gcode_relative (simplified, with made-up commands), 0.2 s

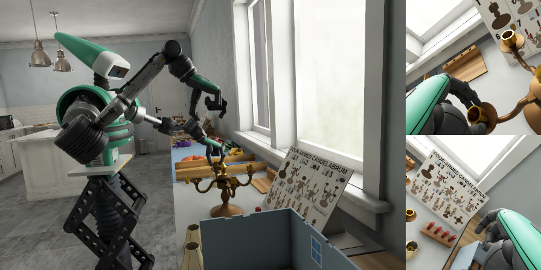R 436 -335 463, -1 0 -100, 98 18 -1, 40, tips 15 9 117, 15 85 118, 6 43 74, -10 40 66, -22 39 59. L 473 94 199, 1 -1 -100, -96 -29 0, 27, tips 15 -25 125, 24 -67 126, 7 -68 125, -10 -40 66, -22 -39 59. Base. Camera 396 -1133 538, 2 99 -16, 100 -3 -8

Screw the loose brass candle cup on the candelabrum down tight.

T1 G91 G1 X0.0 Y0.0 Z0.0 A0.0 B0.0 C0.0 S40.6
T2 G91 G1 X0.1 Y-0.2 Z-0.5 A-0.3 B0.1 C4.9 S23.3
T2 M100 (thumb) 0.0 -0.4 -0.9
T2 M100 (index) 0.0 0.0 -1.0
T2 M100 (middle) 0.0 0.5 -1.0
